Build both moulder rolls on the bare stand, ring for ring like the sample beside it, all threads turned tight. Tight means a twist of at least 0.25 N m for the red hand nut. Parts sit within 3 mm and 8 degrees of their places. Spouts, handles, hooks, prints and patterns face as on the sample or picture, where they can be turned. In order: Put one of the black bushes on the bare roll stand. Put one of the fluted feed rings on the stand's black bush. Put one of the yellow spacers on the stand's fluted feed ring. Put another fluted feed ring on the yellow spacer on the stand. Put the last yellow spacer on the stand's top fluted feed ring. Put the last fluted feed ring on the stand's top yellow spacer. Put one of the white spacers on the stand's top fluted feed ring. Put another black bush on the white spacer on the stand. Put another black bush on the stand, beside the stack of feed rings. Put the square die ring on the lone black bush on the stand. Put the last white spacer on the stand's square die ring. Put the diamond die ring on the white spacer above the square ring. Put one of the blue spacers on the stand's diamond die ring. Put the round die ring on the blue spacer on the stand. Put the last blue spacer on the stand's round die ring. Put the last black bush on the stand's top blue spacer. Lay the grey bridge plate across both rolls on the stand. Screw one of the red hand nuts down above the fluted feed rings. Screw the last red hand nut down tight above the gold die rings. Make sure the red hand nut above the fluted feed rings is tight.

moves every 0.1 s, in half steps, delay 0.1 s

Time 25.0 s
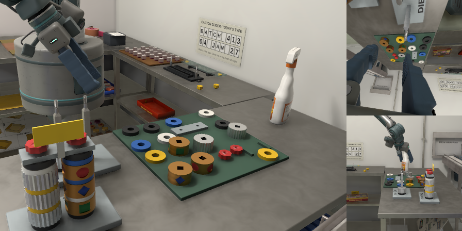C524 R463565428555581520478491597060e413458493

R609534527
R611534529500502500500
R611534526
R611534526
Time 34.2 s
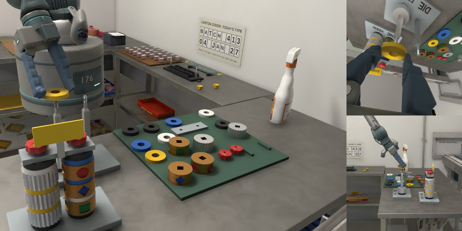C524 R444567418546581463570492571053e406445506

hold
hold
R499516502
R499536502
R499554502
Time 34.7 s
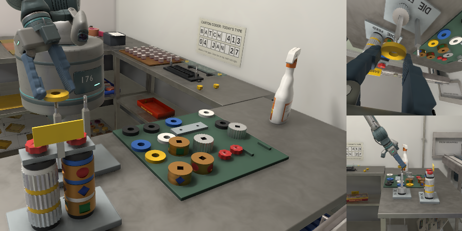C524 R444572418546581463570492571053e406447504

R500558503
R499566504
R499572504
R499576504
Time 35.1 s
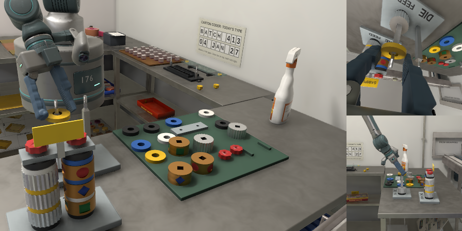C524 R444584418546581463570492571053e407454496

R499576504
R499568504
R499560504
R500542503
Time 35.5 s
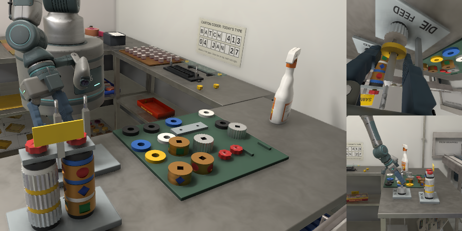C524 R444599418547581463570492571053e408463488

R500528503
R500512503
R499504504500500500510
R499500504500500500507
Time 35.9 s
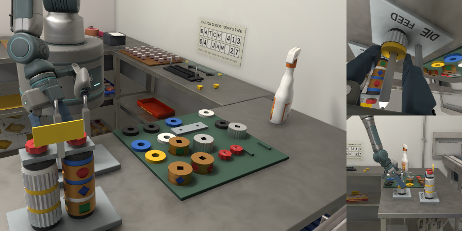C524 R444603418547580463570492571053e408466486

hold
hold
hold
hold
R502494504
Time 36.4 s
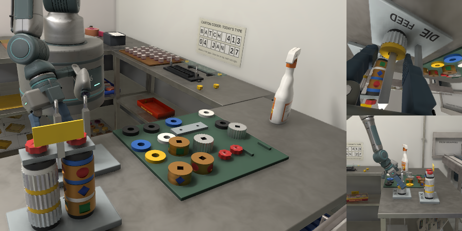C524 R444603418547581464570492571060e408467485

R501490508
R492480519
R476470530
R461452551
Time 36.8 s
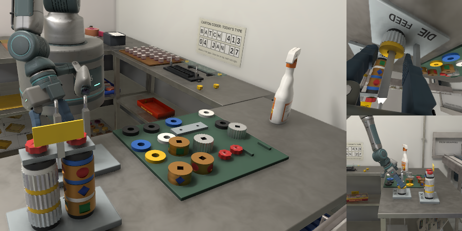C524 R442600421547581463570492571060e407463488

R457440570500496500500
R476438586500490500500
R508448587503486500504
R551468579503482500500
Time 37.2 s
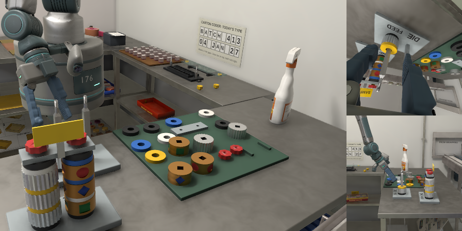C524 R439588438549581467565492575060e403451499

R586486568502480501500
R608504558500480500500
R613510551500480500500
R612512545501480499500
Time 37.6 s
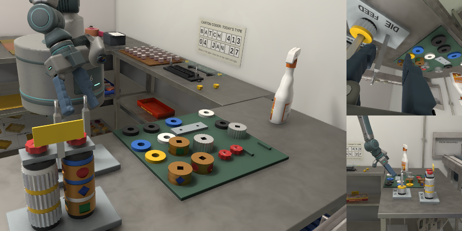C524 R457589447552581473556492582064e414450503

R614510543501478499500
R614510543500478497500
R616510544499480498500
R614512545499480498500
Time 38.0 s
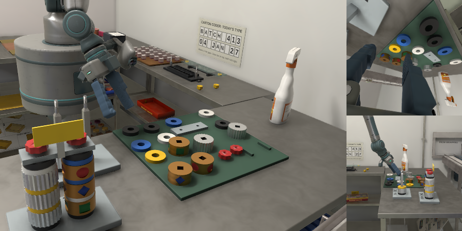C524 R483592457556581482542492590064e427453504

R615512545500480500500
R613512543500480500500
R613510543499480498500
R613510544501478497500
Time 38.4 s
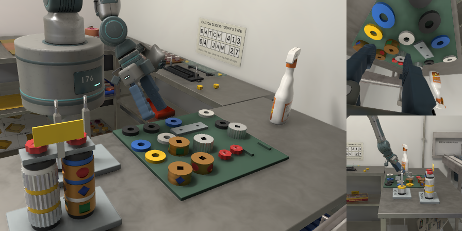C524 R503595464557581488531492595064e441457507

R611510544501478497500
R611512542499480498500
R614510544499480498500
R612512543500480500500
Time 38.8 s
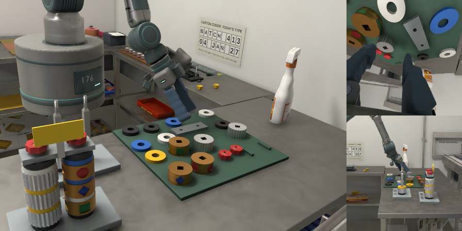C524 R526598472559581497517492598064e453464510

R611512543500480500500
R610514543499480498500
R609514540499482498500
R595516535500488498500
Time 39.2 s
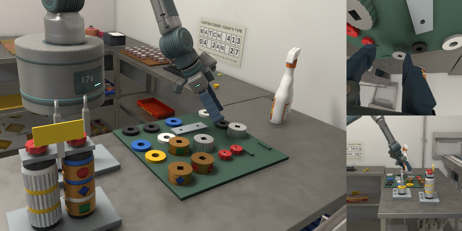C524 R549601480558581505503492600064e465473513

R578516529500492498500
R548514519
R526510510
hold
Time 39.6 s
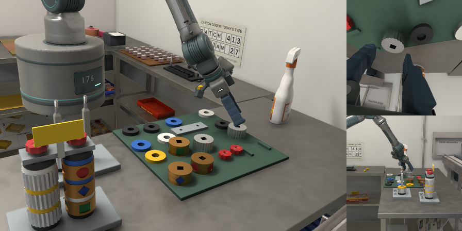C524 R561605484558581507500492600064e472480516

hold
hold
R498498500
hold
R498508500
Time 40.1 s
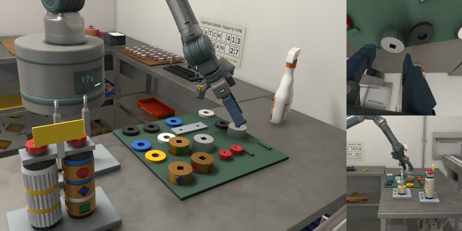C524 R561605484559581507500492600064e472480515

R496526501
R496538499
R498534500
R498522500
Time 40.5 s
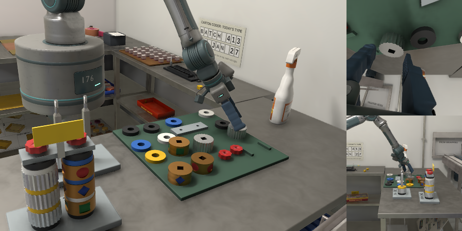C524 R561611484558581507500492600064e474485514

R498510502
hold
hold
R498498502500500500480
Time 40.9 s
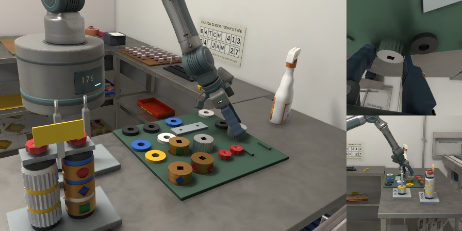C524 R561613484559581507500492600064e474486514

hold
hold
hold
hold
hold
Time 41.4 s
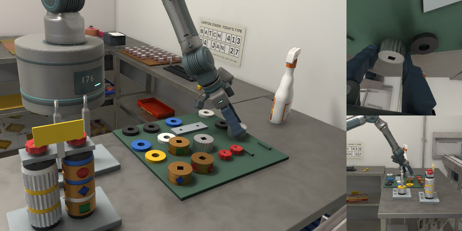C524 R561613484559581507500492600059e474486514

hold
hold
hold
R496496501
hold
R494496501
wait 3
R498478500
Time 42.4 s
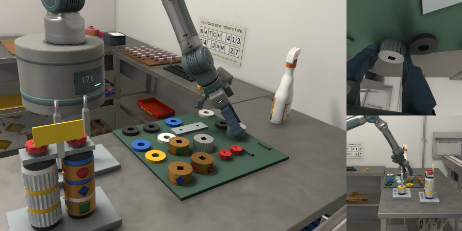C524 R560613484558581507500492600059e474486514

R494456499
R478430490500502500500
R458420479500504500500
R432426464500508500500
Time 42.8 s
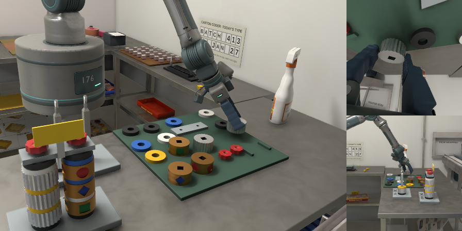C524 R558604482558581506501491600059e469477514

R414442456500512500500
R405452448500518500500
R405454447498520500500
R404454448498520501500
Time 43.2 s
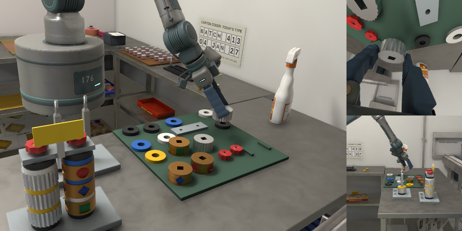C524 R541593473559581501510491599059e457465513

R402454449500520500500
R404454449500520500500
R405454450498520501500
R406456450498520501500
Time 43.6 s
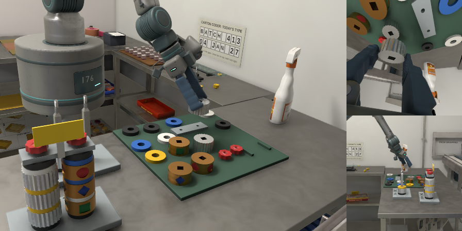C524 R522584463559581493524491597059e444455512

R405454450500520500500
R404454448501518502500
R404454449499520503500
R405454449498520501500
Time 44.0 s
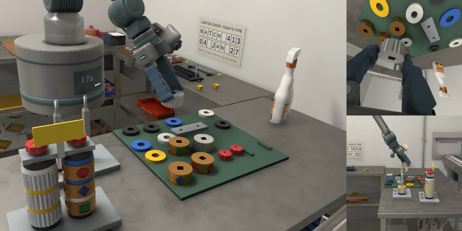C524 R501575451557581484538491592059e432448512

R405454450498520501500
R404456448500520500500
R403460448498520501500
R403462448498520501500
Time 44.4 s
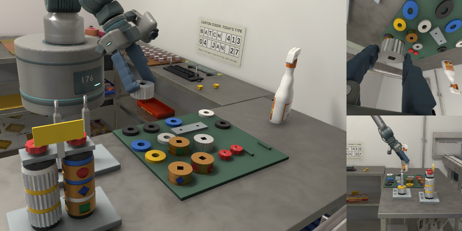C524 R484567442555581477549491587059e421443514

R404464449499520501500
R401466448499520501500
R401472447499520501500
R400478446499520501500
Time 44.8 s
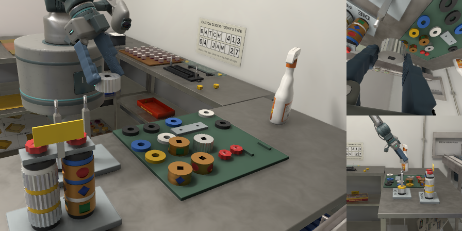C524 R464561431551581470561491579059e412441515

R403486448500518500500
R414498456500512500500
R434510468497508500500
R463514483
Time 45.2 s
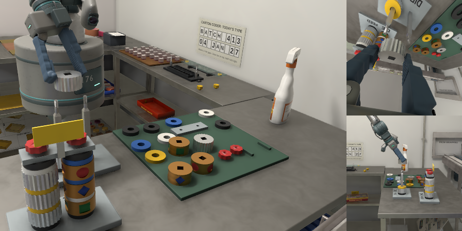C524 R446560421548581465569491572059e405442511

R485514494
R496506502
hold
R499496504
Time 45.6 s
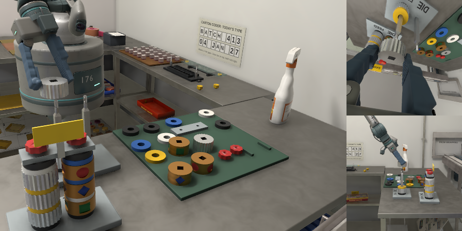C524 R443563419547581464570492571059e405443509

hold
hold
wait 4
R500514503
R500534503
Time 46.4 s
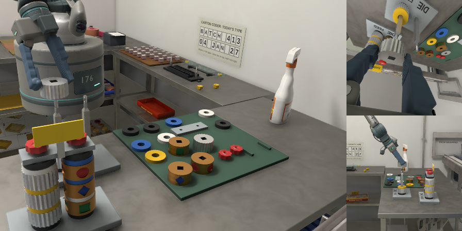C524 R443564419547581464569492571059e405443509

R500552503
R499554504
R498560506
R499566504
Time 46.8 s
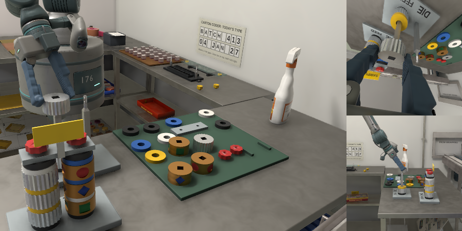C524 R443577419547581464569491572059e406449502

R499570502
R499570502
R498564503
R499556504
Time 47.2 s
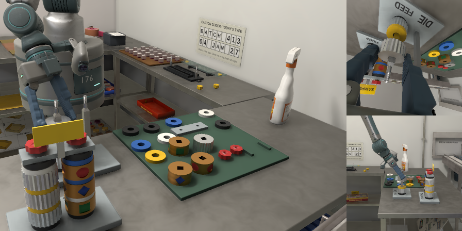C524 R443590419547581464569491572059e407457493

R499540504
R499524504
R499510504
R500504503500500500510
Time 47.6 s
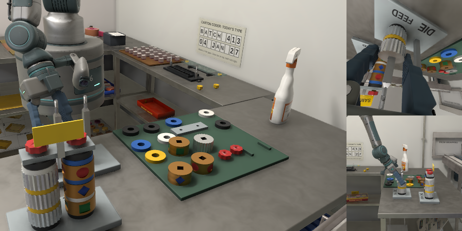C524 R443597419547581464569491571059e407462489

R500498503500500500506
hold
hold
R498498503
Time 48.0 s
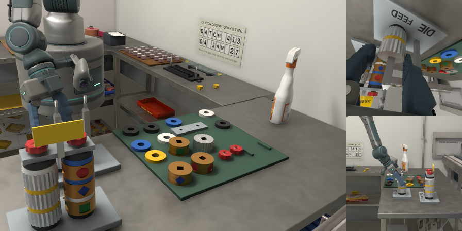C524 R443598419547581464569491571065e407462489

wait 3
R502496504
R501490508
R493480520
R483470535
R481462558
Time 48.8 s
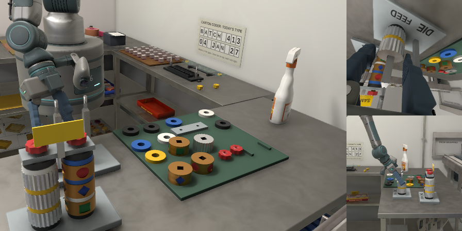C524 R443595421547581464569491571065e406459492

R492462577
R524476588
R556498587502498501496
R581516577509490509500
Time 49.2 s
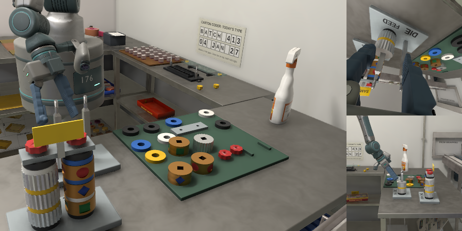C524 R444590436547581464570491571065e409451500

R585524563516484516500
R581522549518482519500
R570520538519482518500
R561516525518484516500
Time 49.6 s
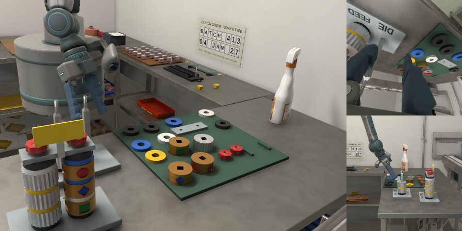C524 R460594447541588476563491577061e422452502

R554514516516486515500
R554512509513486516500
R556514504512484516500
R564516494514482519500
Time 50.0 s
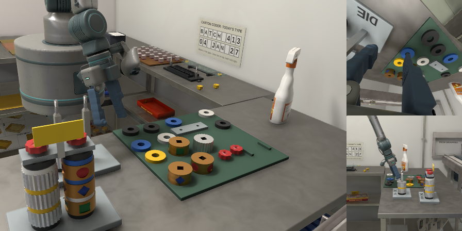C524 R474598450531594491555490583061e431456501

R572520484515480524500
R579520474515480529500
R578522471515480528500
R569524470512482526500
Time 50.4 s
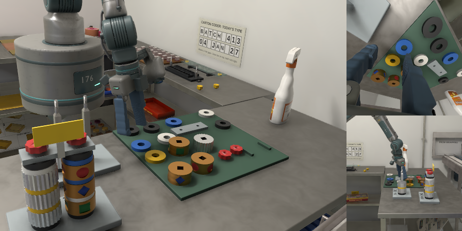C524 R489603444514599505545489589061e444470497

R557524475510484520500
R538520486504492511500
R520514494
R506504499
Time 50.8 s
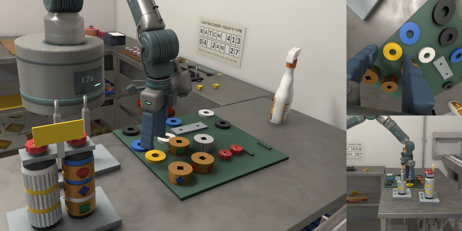C524 R497607440503599510540489591061e452482493

R503498501499500498500
R501498502
hold
hold
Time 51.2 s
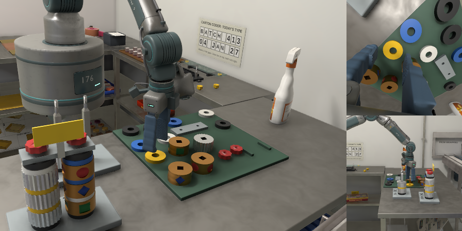C524 R498608440504599510540489591061e452482493

R499516503
R499534503
R499542503
R501532502
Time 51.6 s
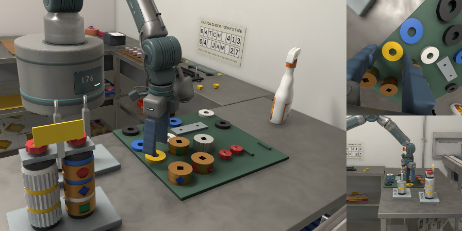C524 R498614440504599510540489591061e453486492

R500524504
R499518503
R499512503
hold
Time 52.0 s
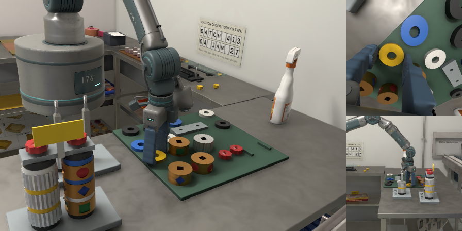C524 R498618440504599510540489591061e454489491

hold
R499498503
R499498503500500500480
hold
hold
